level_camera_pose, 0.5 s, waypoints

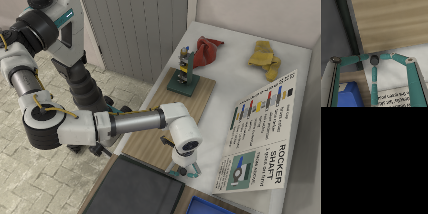R 39 917 322, 0 100 0, 91 0 42, 35, tips 0 -24 200, 21 12 200, -21 12 200. Camera 937, -4 83 56, 100 5 0
R510729331500600500591500542035t500500500i500500500m500500500

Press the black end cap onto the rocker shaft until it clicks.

R510730330500600499591500542027t500505500i496497500m505497500
